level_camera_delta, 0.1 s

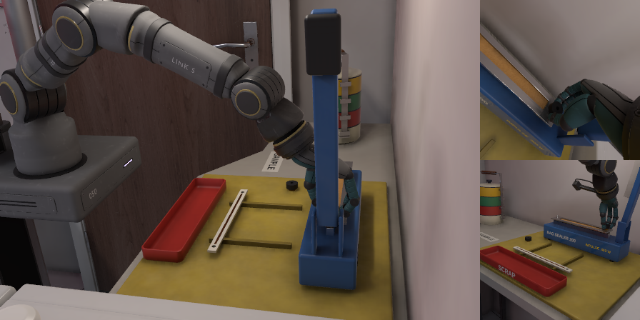R 114 378 681, -3 100 0, 97 2 -25, 17, tips 14 26 103, 18 57 105, 3 53 103. Base. Camera 491, -3 39 92, 100 7 0

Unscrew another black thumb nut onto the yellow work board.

R503498501501444498487t500506499i499495498m501500501 B500500500
